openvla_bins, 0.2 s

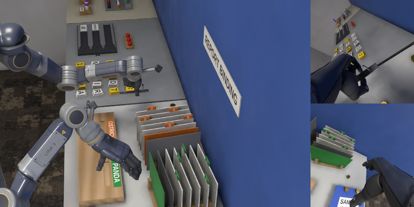R -111 198 1436, 0 81 58, 99 7 -10, 96, tips 15 -12 123, 21 106 124, 4 106 125, -13 107 122, -28 104 102. L -84 -46 2101, 0 82 58, 16 57 -81, 7, tips 18 -31 106, 18 -62 108, 6 -45 63, -10 -42 56, -22 -42 51. Base. Camera 2135, 0 -81 -58

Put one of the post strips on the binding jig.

128 122 124 128 128 128 255 128 128 128 128 128 128 128 128 128 128 128 128 128 128 128 128 122 124 128 128 128 0 128 128 128 128 128 128 128 128 128 128 128 128 128 128 128 128 128 128
